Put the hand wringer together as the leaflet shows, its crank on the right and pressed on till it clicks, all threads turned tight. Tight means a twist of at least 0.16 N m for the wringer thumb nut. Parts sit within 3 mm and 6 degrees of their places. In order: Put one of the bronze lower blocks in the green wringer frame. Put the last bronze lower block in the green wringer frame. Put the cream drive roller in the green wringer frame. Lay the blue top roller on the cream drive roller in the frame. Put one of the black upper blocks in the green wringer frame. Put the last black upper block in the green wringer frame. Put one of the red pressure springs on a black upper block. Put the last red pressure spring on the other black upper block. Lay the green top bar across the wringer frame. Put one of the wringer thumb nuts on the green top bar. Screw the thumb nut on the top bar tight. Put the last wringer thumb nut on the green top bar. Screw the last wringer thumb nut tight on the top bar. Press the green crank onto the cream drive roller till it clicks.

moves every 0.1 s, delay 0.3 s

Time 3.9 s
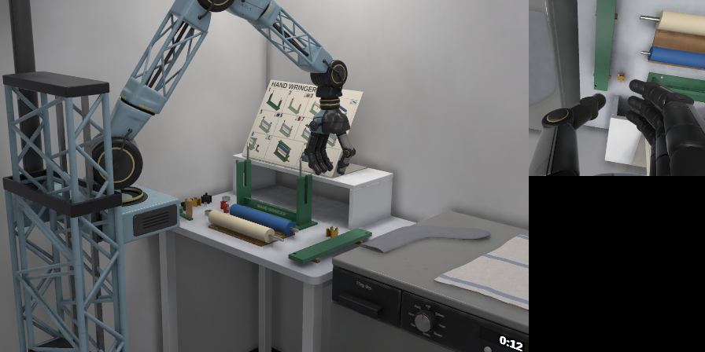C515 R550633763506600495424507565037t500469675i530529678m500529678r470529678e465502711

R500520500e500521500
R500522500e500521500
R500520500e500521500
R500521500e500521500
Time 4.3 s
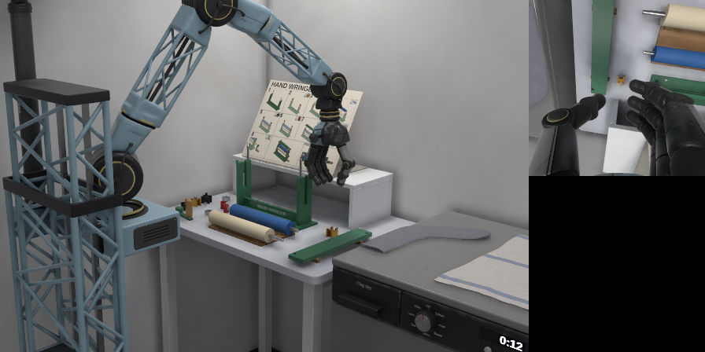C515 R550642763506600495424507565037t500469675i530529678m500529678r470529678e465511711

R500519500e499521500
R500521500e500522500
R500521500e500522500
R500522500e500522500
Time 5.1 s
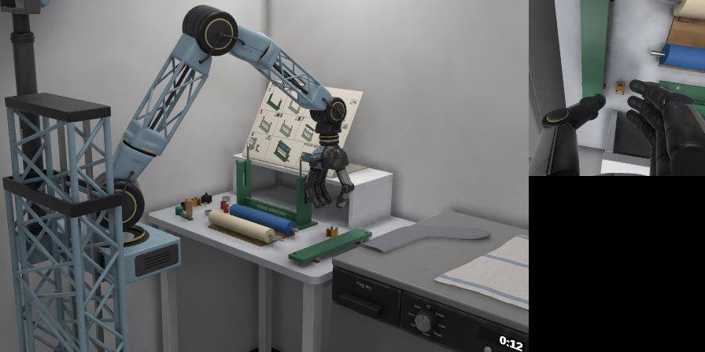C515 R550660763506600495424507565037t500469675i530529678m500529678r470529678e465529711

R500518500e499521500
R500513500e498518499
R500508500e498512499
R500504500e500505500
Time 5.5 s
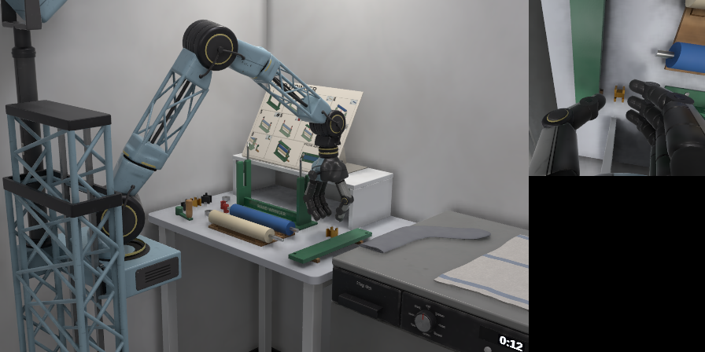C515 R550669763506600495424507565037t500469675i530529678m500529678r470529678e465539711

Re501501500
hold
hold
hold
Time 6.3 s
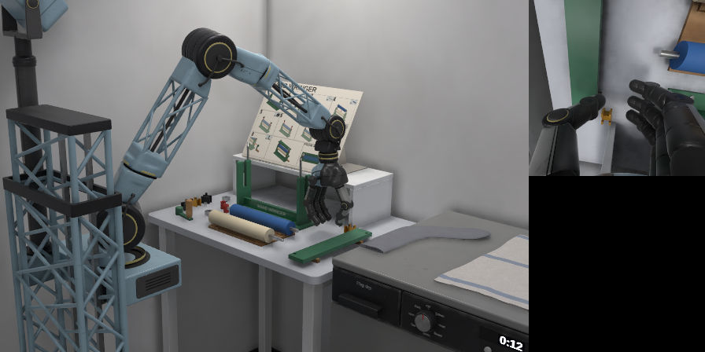C515 R550672763506600495424507565037t500469675i530529678m500529678r470529678e464544711

R479486479e472486492
R481487481e475488494
R486490486
R494495492
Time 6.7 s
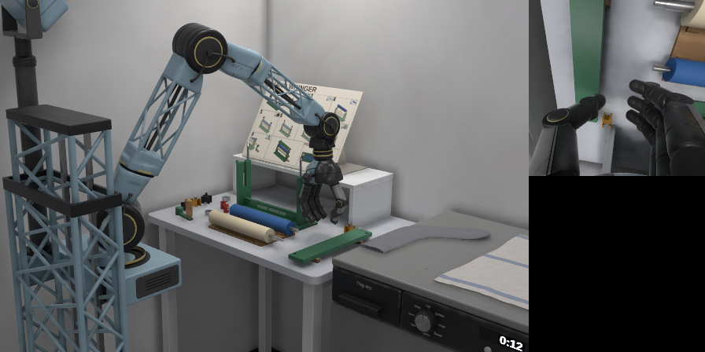C515 R544668757506600496424507565037t500469675i530529678m500529678r470529678e458540708

hold
hold
hold
Ri500501501m500501501r500501501
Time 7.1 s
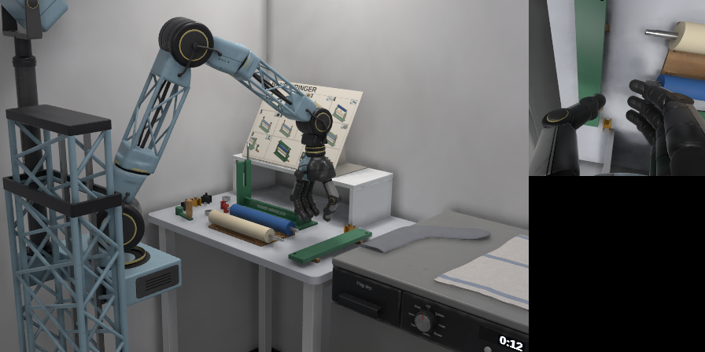C515 R539665752506600496424507565037t500469675i530529678m500529678r470529678e450536706

Rt500491504i500515504m500509503r500515504
Rt500471507i500544504m500529506r500544504
Rt500452504i500568495m500543503r500568495
Rt500447497i500571482m500551497r500571482
Rt500462494i500548481m500537494r500548481
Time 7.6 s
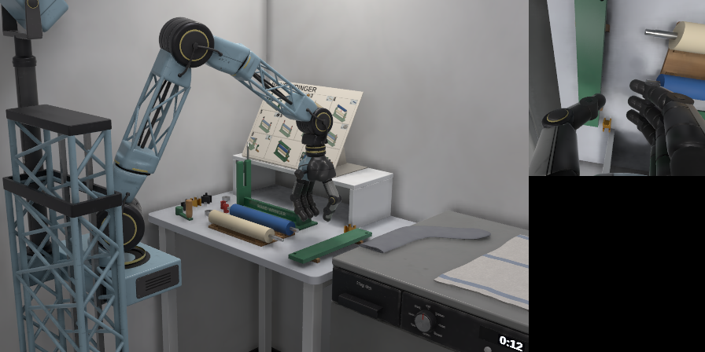C515 R540665752506600495424507565040t500468676i530532679m500531679r470532679e450536706

Ri500522488r500522488
Rt500490497i500515489r500515489
Rt500496498i500511491r500511491
R499500499t500499499m500498500
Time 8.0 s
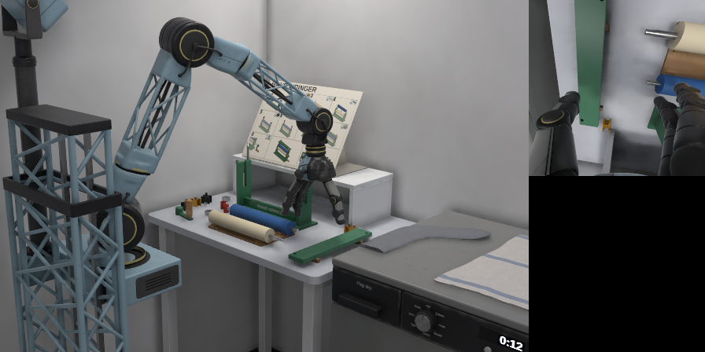C515 R540665752506600495424507565144t500417679i530608669m500583680r470608669e450537706

R495498495503506501500t500504499m500494500e493497500
R491496490505514502500t500507499m500491500e486495500
R486494485508521503500t500510500m500490500
R483494481509526504500t500511500m500490500
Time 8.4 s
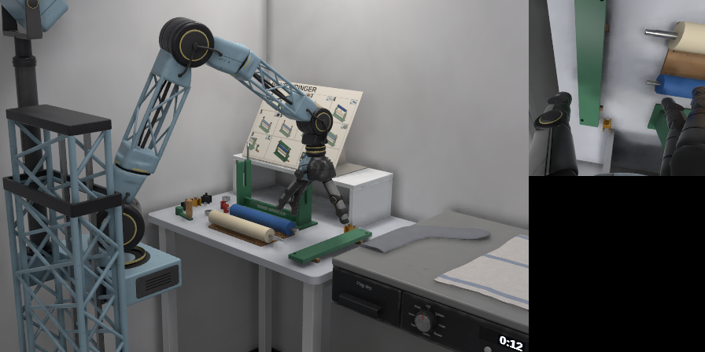C515 R539665752506600495424507565152t500409676i530623658m500590678r470623658e450536706

R482492478510529506500t500510500m500490500
R482492478510530507500t500508500m500489500e479492491
R485494481510531508500t500506500m500489500e483495495
R489496486510530509500t500506500m500489500e491497497
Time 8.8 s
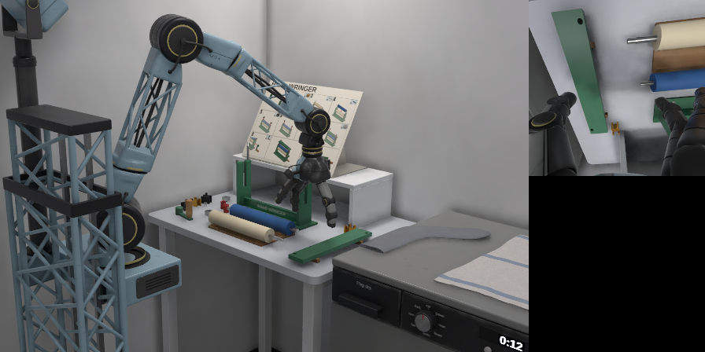C515 R534663747502600505445497584136t500419676i530624657m500578678r470624657e443534703

R497501492509529511500t500507500m500489500
R503505498508529512500t500508499m500489500
R511510505508529513500t500508499m500488500
R516512510508529514500t500508500m500488500
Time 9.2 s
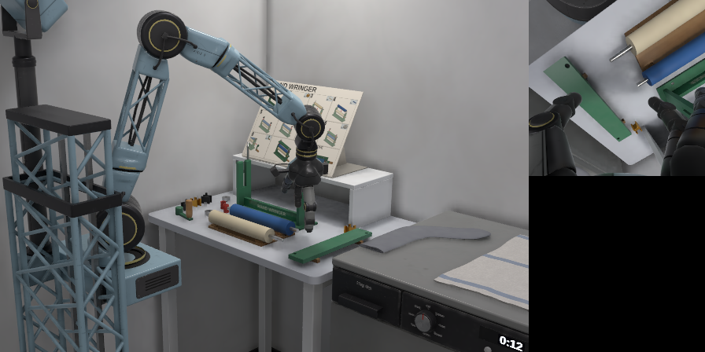C515 R527660740497598520489480597114t500427677i530624657m500565678r470624657e435531700

R520514513507528515500t500508500m500488500
R521514515507527515500t500509500m500489500e534514510
R521514516507527516500t500510500m500489500
R522515516506527517500t500510500m500488500
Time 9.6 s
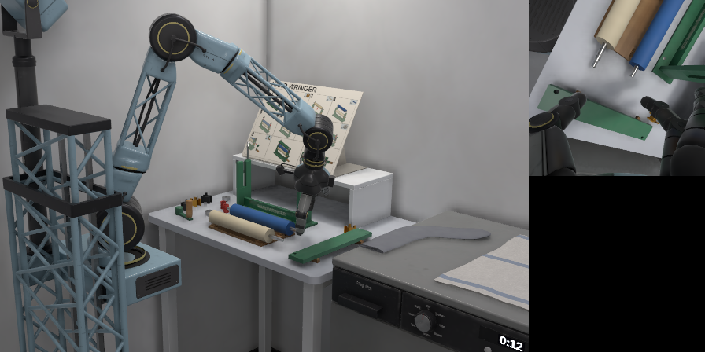C515 R531663742490593534535471589092t500436676i530624657m500551678r470624657e444534701

R525515518506526518500t500509500m500495500
R528513523506523517500t500510500m500495500
R530510527504516512500t500511500m500497500
R529505528502509507500t500512500e527519507
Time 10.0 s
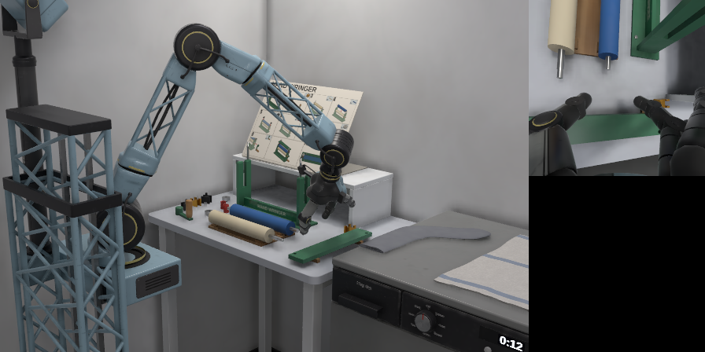C515 R540669749485587547573478564069t500445676i530624657m500538678r470624657e459540705

R527502528501504503500t500512500e522516506
R525500525t500507499i500498502m500488497r500498502
R519500521t500501500i500501500m500500499r500501500
R513500514t500502500m500502500
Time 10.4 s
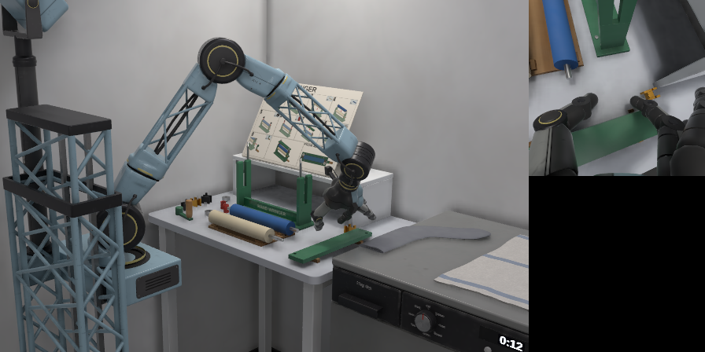C515 R552673759481581556590491543053t500457676i530624657m500533678r470624657e473549708

R508499507t500502500
R504500504
hold
Ri500502498r500502498
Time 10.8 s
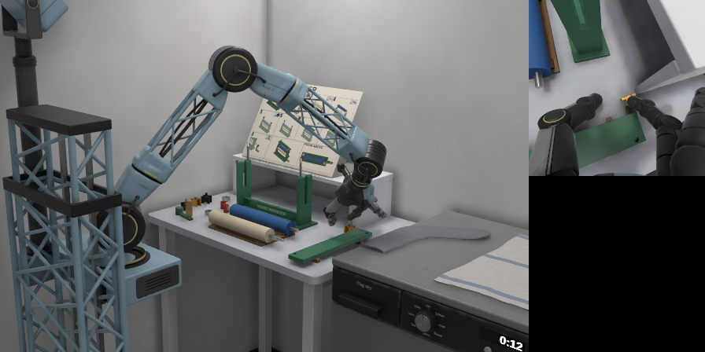C515 R561673768481581556590492542044t500463676i530625657m500530677r470625657e479554712

R500499500
hold
hold
hold
R498499495
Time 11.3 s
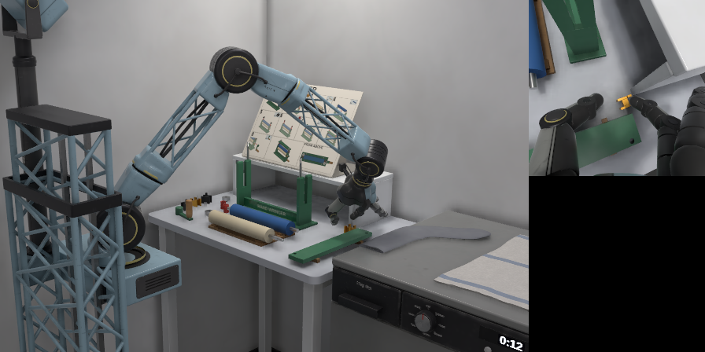C515 R562673769481580556590491542045t500465676i530623659m500532678r470623659e480554712

R497499491
R503499497
R510500507
R513501512500500500500
R510500511
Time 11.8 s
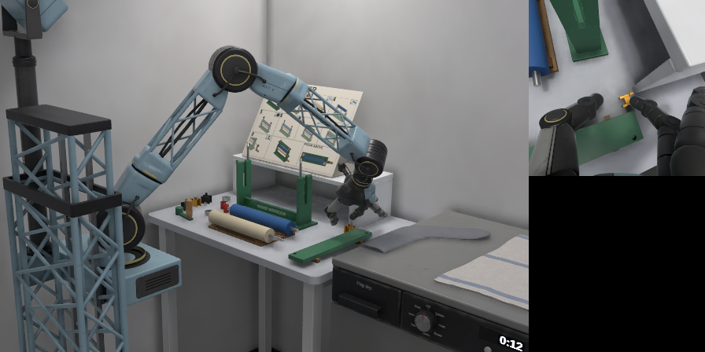C515 R561673767482580557590491542045t500465676i530623659m500532678r470623659e479554711

R507499508
R504500505
hold
hold
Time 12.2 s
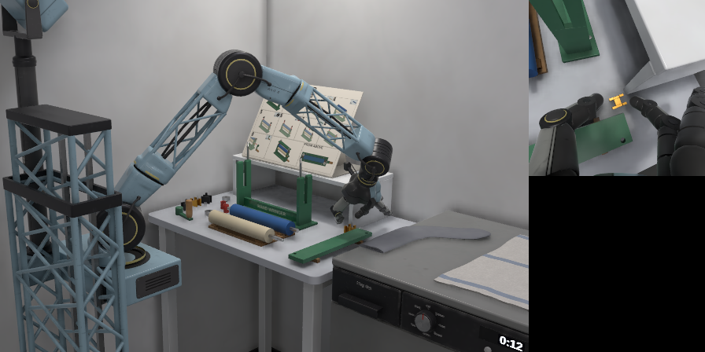C515 R566673771482580556590491542045t500465676i530623659m500532678r470623659e482556713

hold
R502510501
R502519502
R502522502
R500516501t500502500i500502498m500499500r500502498
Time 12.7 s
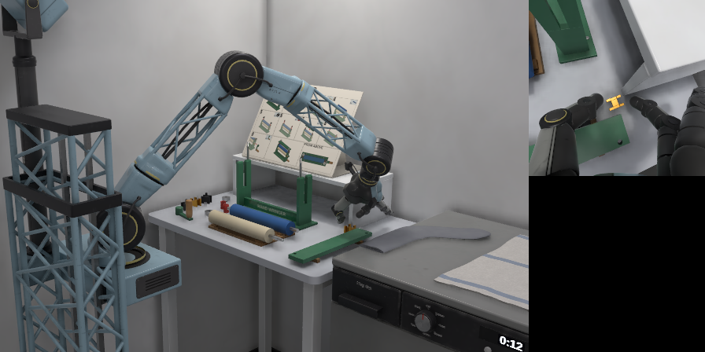C515 R567673772482580557590491542045t500465676i530623659m500532678r470623659e483557713

R500510500t500505500m500495500
R500506500t500505500
R500503500t500505500
Rt500505500m500496500
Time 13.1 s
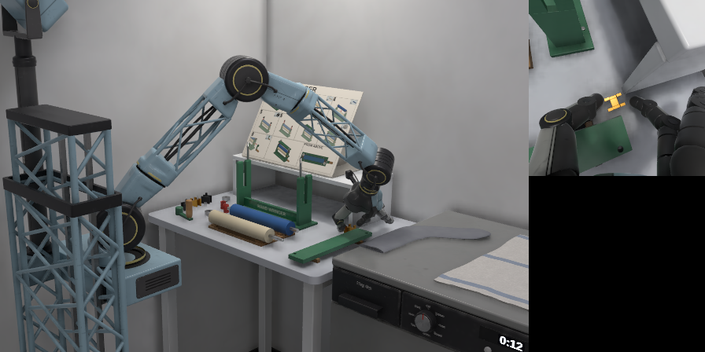C515 R567680773482580557590491542044t500465676i530623659m500532678r470623659e486561714

Rt500505500m500496500
Rt500505500m500496500
Rt500502499m500498499
Rt500505498i500500499m500492497r500501499
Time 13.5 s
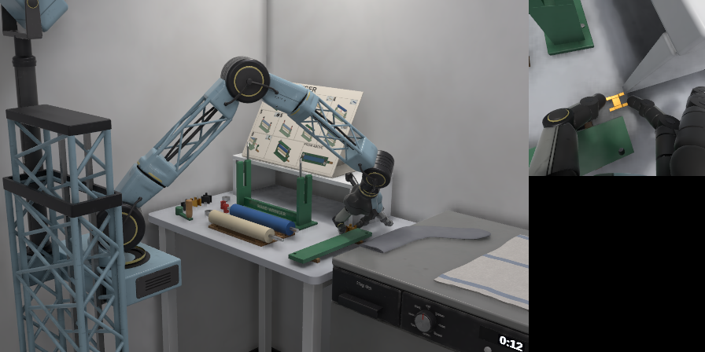C515 R567682772481580557590491542035t500469676i530622660m500527678r470622660e487561714

Rt500509497i500496503m500487496r500496503
Ri500493506m500486496r500492506
Rt500509498i500493505m500489497r500492506
Ri500495504m500489497r500495504
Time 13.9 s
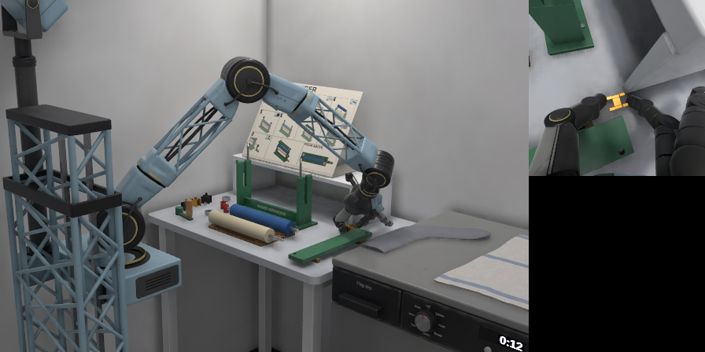C515 R567682773481580557590491542032t500471676i530621660m500526678r470622660e487561714

R500501500i500496503r500499501
R500500500t500509498i500494504m500488497r500500499
R500496499i500497502m500488496r500499500
R500489497t500507498m500490497
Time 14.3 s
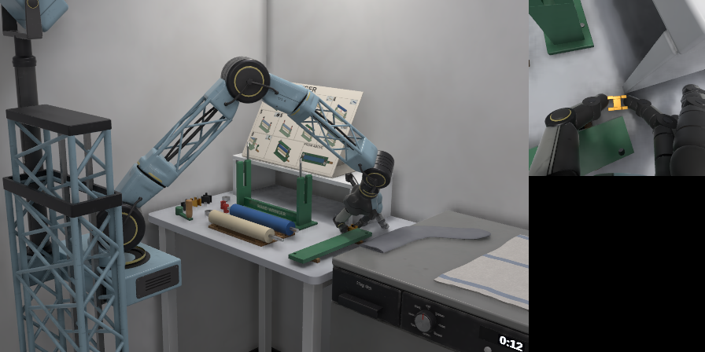C515 R567682773482580557590491542025t500474675i530612668m500522677r470609670e487561714

R500480490t500504499i500499501m500494498
R500474483t500503499i500500499m500496499r500506496
R498469477i500501499m500495499r500508495e485487495
R495468474500498500500t500505499i500501499m500493498r500507495e484486495
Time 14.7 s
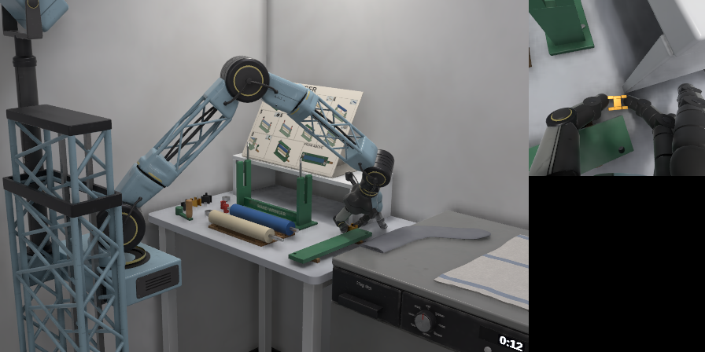C515 R567680772482580557590491542024t500474675i530607671m500522677r470603673e486560713

R486474473500496500500t500506498i500495503m500491497r500505497e483485495
R478484472500495500500t500507498m500489496r500501499e483485495
R472495476500494501500t500508498m500488496r500497502e484488494
R471502481500493501500t500509497i500497502m500487495r500497502
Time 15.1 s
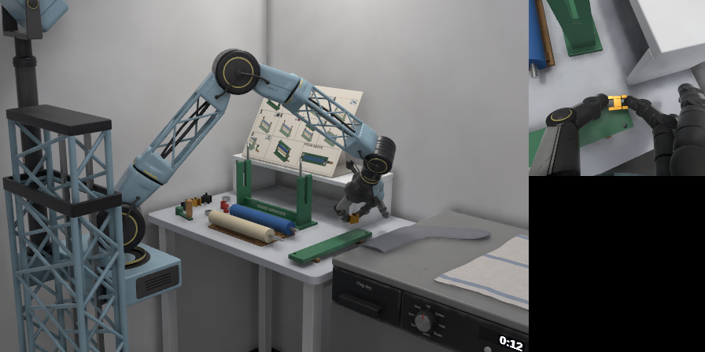C515 R566668763482580556590491543026t500474676i530608670m500523678r470607671e480555711

R477506486499494501500i500498501m500487496r500497502
R482505491499495500500
R481507492500495500500t500509497m500487496r500499500e494496501
R475510491500494501500e493496503
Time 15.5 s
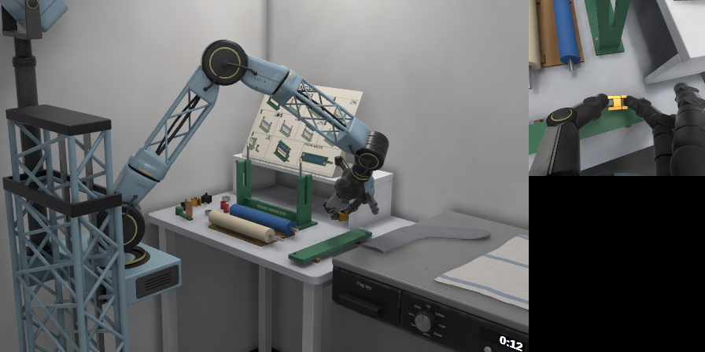C515 R556665753477580555586490550024t500474676i530602674m500522677r470607671e473549708

R471513494500494501500i500498500r500499500
R471515499500493500500r500496502
R479515509i500498501r500495503
R488514519499497501500i500496502r500495503
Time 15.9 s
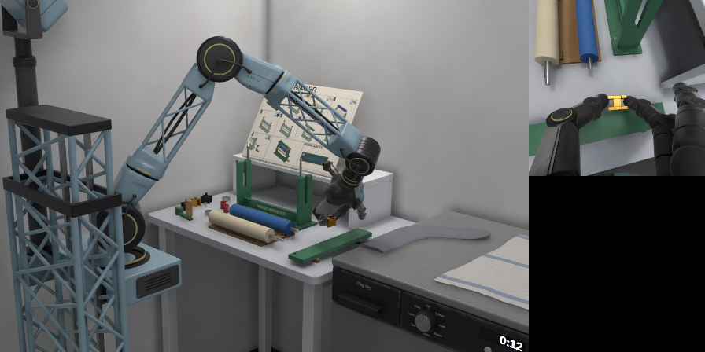C515 R546668749473580553582490556024t500474676i530600674m500522677r470605672e470547708

R495515523
R499516521
R500514513
R500512505
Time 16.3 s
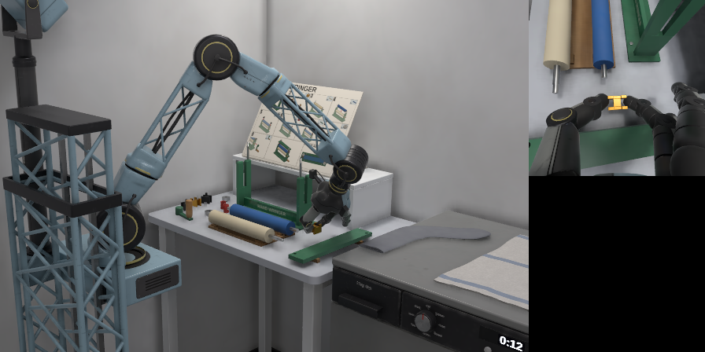C515 R537674752470580551578490561024t500474676i530598675m500522677r470600674e469546709

R500509500
R500506500t500507498m500490497
R500502500t500502499m500497499
Rt500499500m500501500
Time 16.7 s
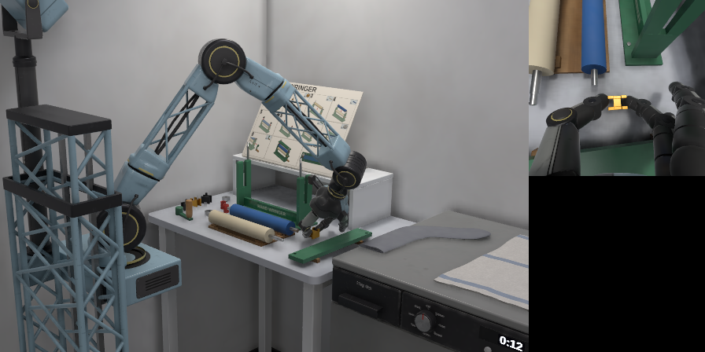C515 R537680758469580551578491562024t500474676i530595676m500522677r470599675e472549712

hold
Rt500499500
Rt500499500m500501500
Rt500496500m500503500
Rt500493500i500510495m500507500r500509495
Rt500492500i500517491m500508500r500514491
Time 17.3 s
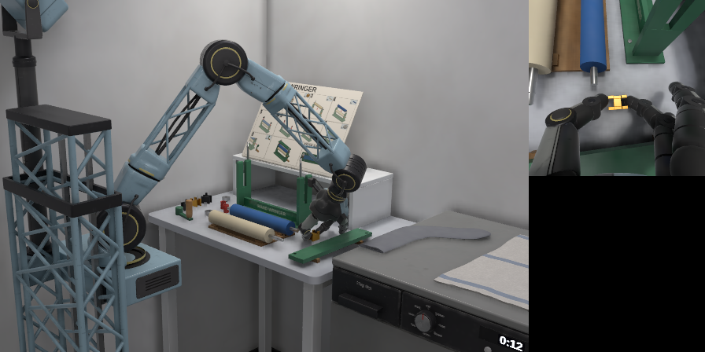C515 R537682758469580551578491562028t500473676i530595676m500524678r470599675e473550712

Rt500492500i500519489m500505500r500519487
Rt500493500i500516489r500517488
Rt500495501i500512490r500512490
Rt500496501i500510492r500507494
Ri500507494
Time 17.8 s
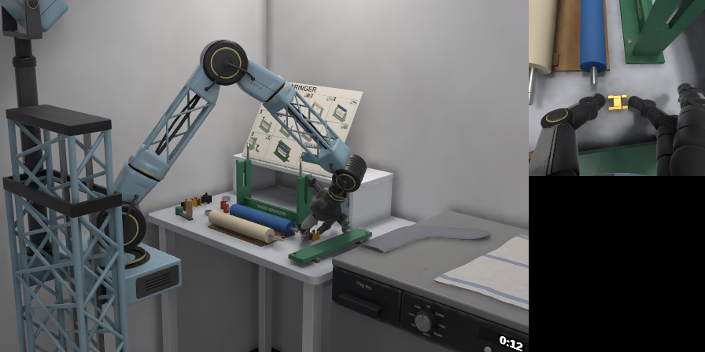C515 R537682758469580551578491562041t500467675i530609669m500531678r470611668e473550712

Rt500498501r500503498
R500500500t500499501i500502498
R500493500
R500486500t500500501
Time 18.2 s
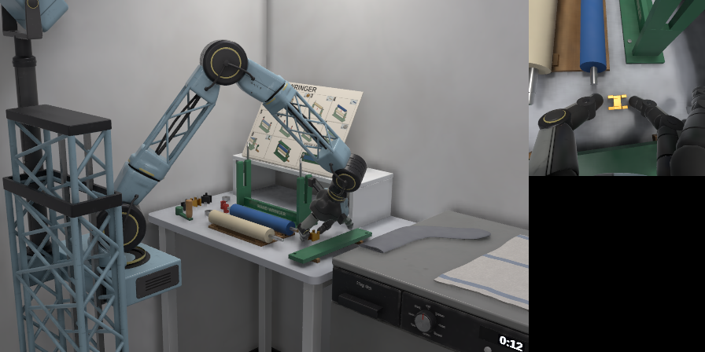C515 R537682758469580551578491562044t500464675i530623659m500531678r470623658e473550712

R499484501498503500500t500503500
R499487501494508501500t500502500m500499501
R499489501489514503500m500501500
R499489501485518503500t500504499i500499501m500495499r500499501
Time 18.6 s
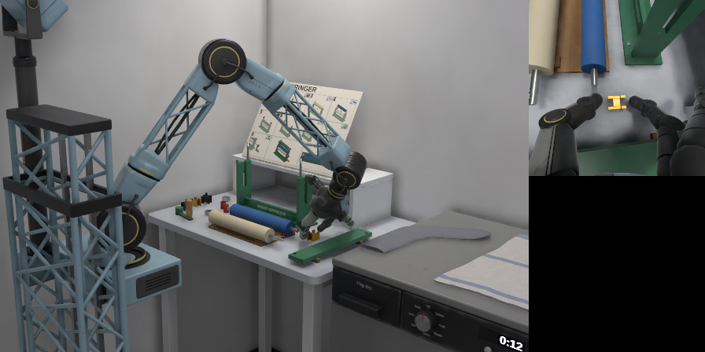C515 R537679758469580551578491562045t500463676i530624657m500531678r470625657e471549712

R500490502483522503500t500503500i500501500m500498500r500499500
R499491502482524502500t500503499i500500501m500497500
R499492502482525501500t500506498i500496504m500493498r500498502
R499493502482526500500t500501500i500499500m500501500r500505496
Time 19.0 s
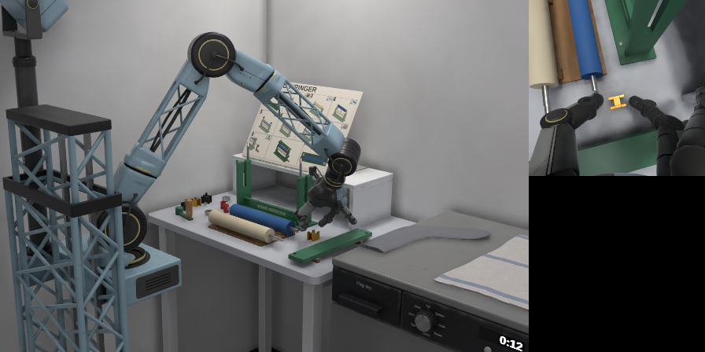C515 R537674758475586544588502547042t500465676i530624657m500531678r470625657e464544715

R500494502484527499500r500505496
R500496503485527498500i500503497
R500498503485527496500i500505496m500502501
R500500504485527495500
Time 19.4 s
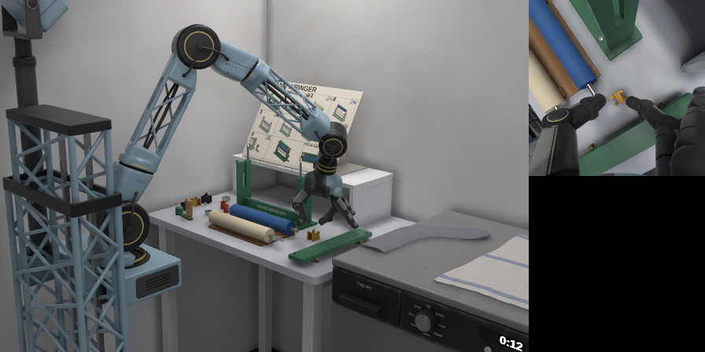C515 R537671759486595528599512509032t500470675i530622660m500525677r470621660e453541721

R501502504487527494500
R502504505488526493500i500501499
R501504505490523493500
R500503504492518494500e487505523
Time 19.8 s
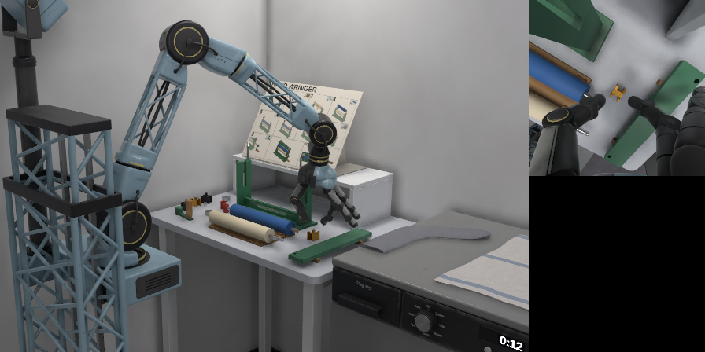C515 R537670759497599510594506467038t500468676i530624658m500530678r470625657e445539728

R501502502495512495500
R501502502497508496500
R500501500498505498500
R500501500498503499500
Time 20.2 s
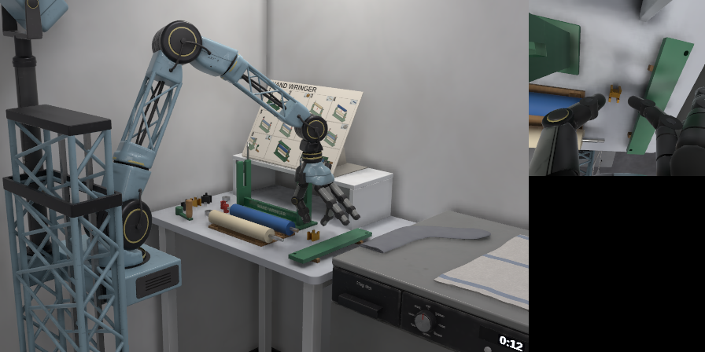C515 R538672760507600495577492437038t500468676i530625657m500530678r470625657e440541737

hold
hold
R500500500
hold
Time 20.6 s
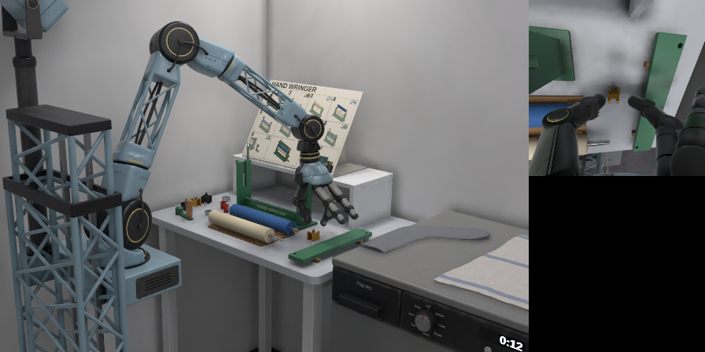C515 R538672761510599491571487431038t500468676i530625657m500530678r470625657e438542740

hold
R499510500
R499520501500501500500
R500522501
R500515500t500502500m500498500
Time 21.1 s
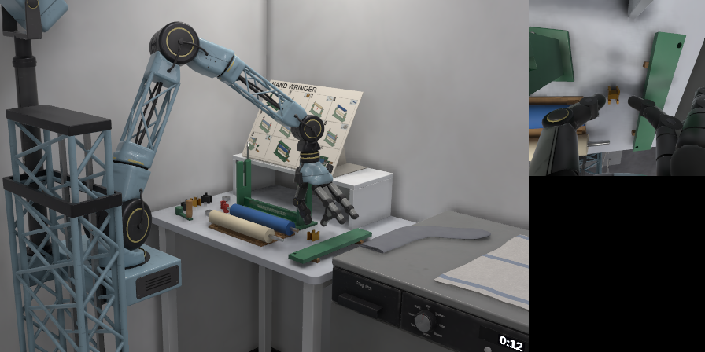C515 R538673761510599490571486431038t500468676i530625657m500530678r470625657e438542741

R500509500t500505500m500495500
R500506501t500505500m500495500
R500503500t500505500m500495500
Rt500505500m500495500
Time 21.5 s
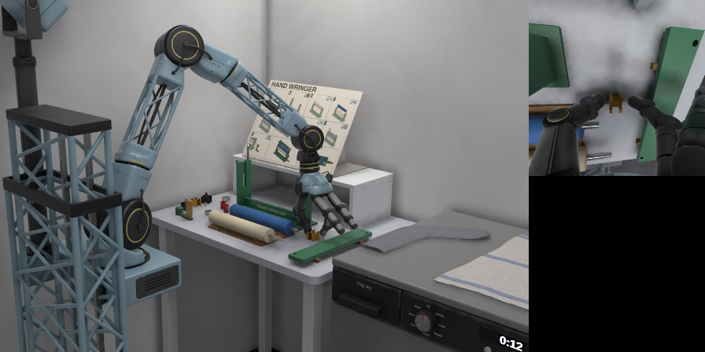C515 R538680761510599490570486430037t500469676i530625657m500529678r470625657e441544744

Rt500505500m500495500
Rt500505500m500495500
Rt500505500m500495500
Rt500502500m500497499
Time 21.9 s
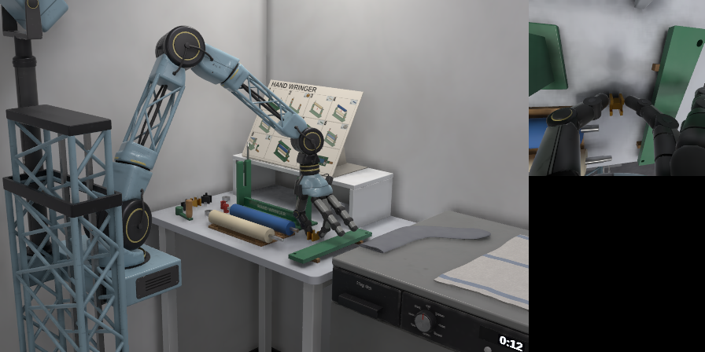C515 R538682761510599490570486430025t500475676i530625657m500523678r470625657e442545745

Rt500505498i500497503m500491497r500497503
Rt500508496i500493506m500486494r500493506
Rt500509496i500493506m500485494r500493506
Rt500510496i500492506m500484494r500492506
Ri500492506m500485495r500492506
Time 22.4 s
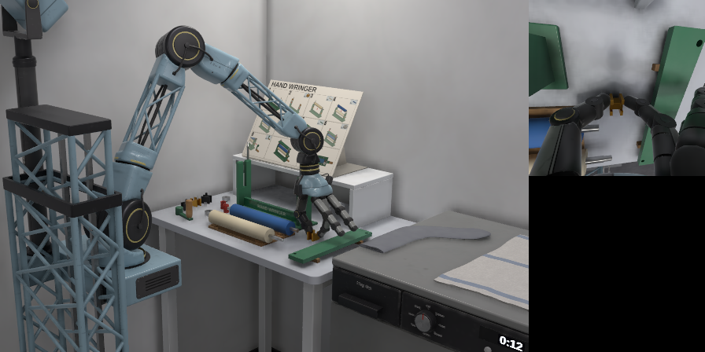C515 R538682761510599490570486430020t500477676i530624658m500520678r470624658e441545745

Ri500492506r500492506
R500495500i500492505r500492505
R500486500i500492505r500492505
R499476500500498500500i500493504r500493505
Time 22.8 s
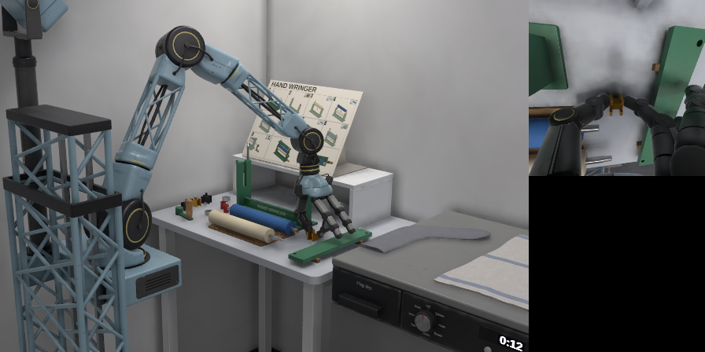C515 R538682761510599490570486430018t500478676i530614666m500519678r470614666e441545745

R499471500500492501500i500492504r500492505
R500469500499484503500i500493504r500495503
R501468499499475504500i500494503r500501499
R501466500499469505500i500494503r500501499
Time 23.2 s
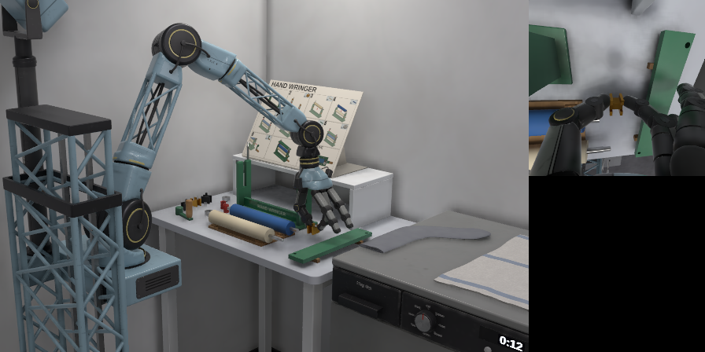C515 R538675761510599491572486432018t500478676i530605672m500519678r470606672e439543742

R500466499499467505500i500496501r500499500
R501466500499466505500
R500467500500466505500i500498501r500497501
R501467500500467505500r500496502
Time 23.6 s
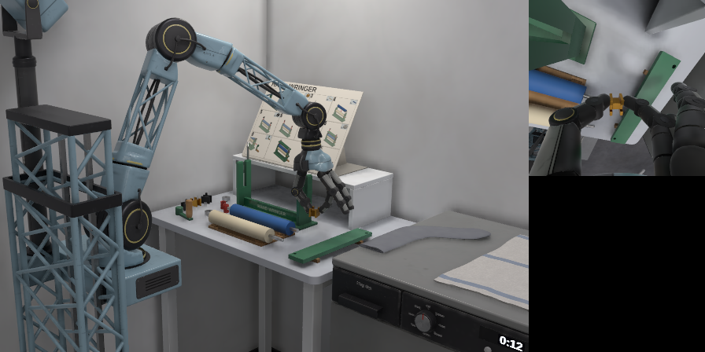C515 R538661761508599493593490464018t500478676i530597675m500519678r470603673e437538733

R500467499500467504500
R500467500501466503500r500496502
R501466499501466503500
R501467500501466503500
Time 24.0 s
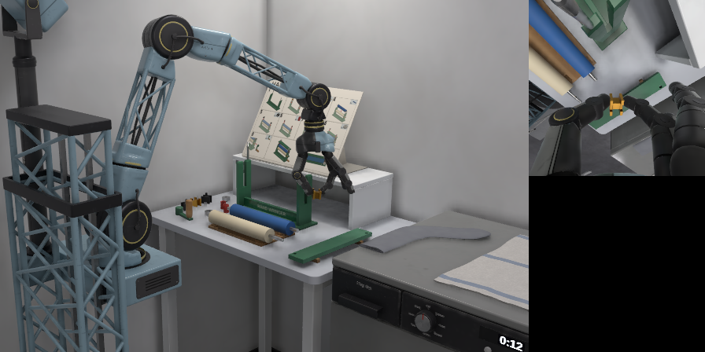C515 R538647761504600496599496514018t500478676i530595676m500519678r470598675e436536725

R500469501501467503500
R499470502502467503500
R499473504502466503500
R499476507502466502500
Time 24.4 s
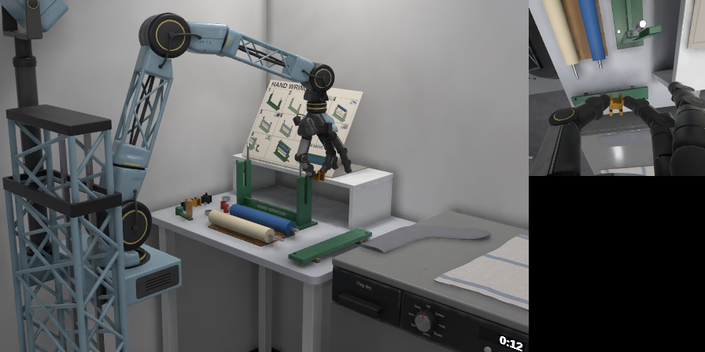C515 R538633761502600499580499560018t500478676i530594677m500519678r470596676e435534719

R498479509502467501500
R497482511503467501500
R495487513503466501500
R495492517503466501500
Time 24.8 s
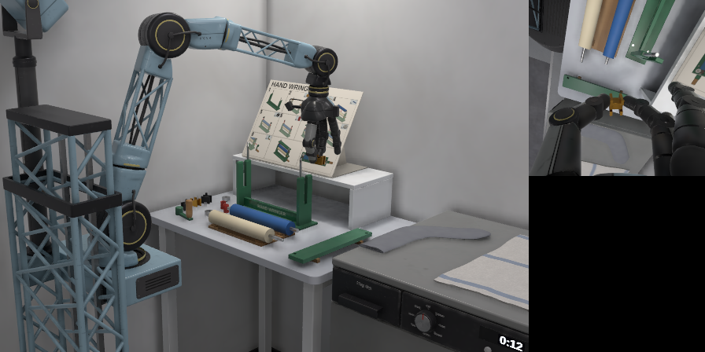C515 R538621763498600503541498591018t500478676i530594677m500519678r470595676e435533716

R492497521503467501500
R492501525504467500500
R490505527505467500500
R490507528505469500500
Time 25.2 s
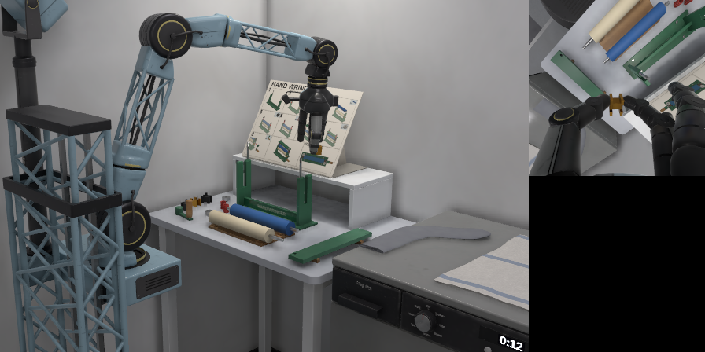C515 R535616770495600505492494600018t500478676i530594677m500519678r470595676e436533715

R492508525504472500500
R493506520503478499500e503502508
R495504514503485499500
R496501509502491500500
